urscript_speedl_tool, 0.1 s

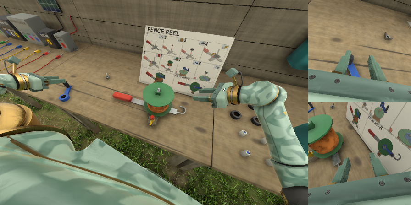R 210 365 318, -63 58 52, 64 0 77, 48. L -507 367 425, 35 56 75, 91 -2 -41, 43. Base. Camera 453, 0 80 60, 100 0 0

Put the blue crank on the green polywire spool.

speedl(in_tool([0.000, 0.000, 0.000, 0.00, 0.00, 0.00]), a=5) # right
rq_move(144) # right
speedl(in_tool([-0.034, -0.035, 0.017, 0.27, -0.01, -0.15]), a=5) # left
rq_move(156) # left
set_base([0.000, 0.000, 0.00])
